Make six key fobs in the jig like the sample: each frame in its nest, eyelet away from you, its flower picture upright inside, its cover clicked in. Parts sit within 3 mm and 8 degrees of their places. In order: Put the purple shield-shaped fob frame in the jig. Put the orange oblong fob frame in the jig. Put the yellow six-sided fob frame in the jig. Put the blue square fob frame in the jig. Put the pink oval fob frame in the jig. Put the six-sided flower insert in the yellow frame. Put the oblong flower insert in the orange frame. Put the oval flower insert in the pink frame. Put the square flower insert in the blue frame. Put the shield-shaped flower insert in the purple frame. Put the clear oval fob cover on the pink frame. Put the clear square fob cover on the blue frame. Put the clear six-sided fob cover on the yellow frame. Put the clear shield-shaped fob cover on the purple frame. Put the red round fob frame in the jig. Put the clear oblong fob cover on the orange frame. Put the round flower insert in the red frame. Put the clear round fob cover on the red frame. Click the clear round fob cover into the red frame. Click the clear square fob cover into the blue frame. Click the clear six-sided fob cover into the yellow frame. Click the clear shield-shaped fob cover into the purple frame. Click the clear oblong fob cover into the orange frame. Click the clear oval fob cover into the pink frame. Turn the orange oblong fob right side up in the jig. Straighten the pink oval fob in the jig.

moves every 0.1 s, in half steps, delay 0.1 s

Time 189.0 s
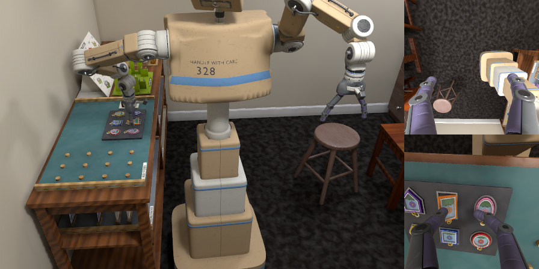C535 R407745635499600509507510401048t500446650i500511647e375644596 L619663519500600500401500489126t500575646i500426647e577569549

Rt500569482
Rt500556479
R500508500t500505497
Rt500485508
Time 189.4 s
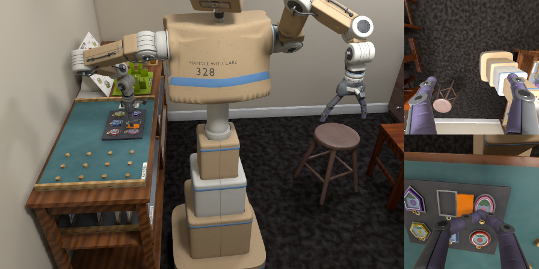C535 R407744634499600510508510401000t500509635i500516648e375643595 L619663518500600500401500489126t500575646i500426647e577569549

Rt500480510
R503490505t500473508i500508499
R504476507t500469503i500521499
R510466522496500500500t500464501i500533500
